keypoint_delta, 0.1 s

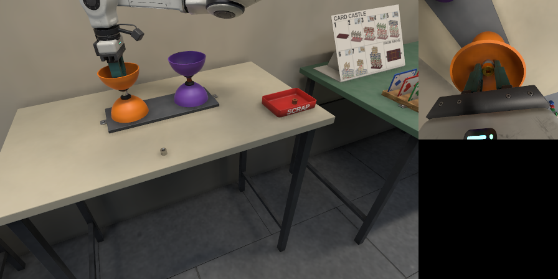R -291 321 746, 0 100 0, 4 0 -100, 29. Base. Camera 461, -3 61 79, 100 5 0

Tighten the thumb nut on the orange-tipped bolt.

R500500500500500511501500490 B500500500
